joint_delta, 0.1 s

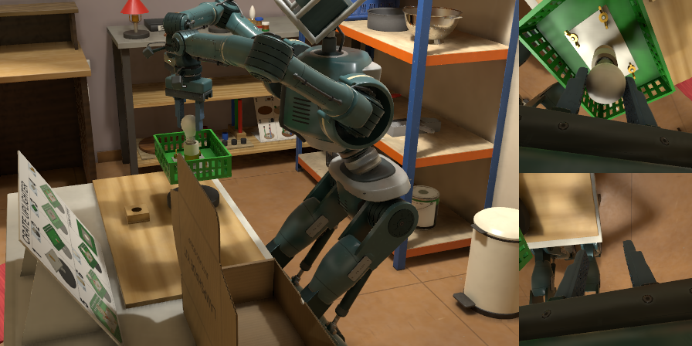R joints 141 58 -122 115 -63 91 44, 379 -263 972, 1 0 -100, 11 -99 0, 44. L joints 124 14 -104 92 -57 84 117, 413 4 975, 1 -1 -100, 70 -71 1, 44. Torso joints 257. Base. Camera 783 1568 1522, -31 -87 -39, -94 34 0

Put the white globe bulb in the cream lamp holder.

L495500497505495493503497
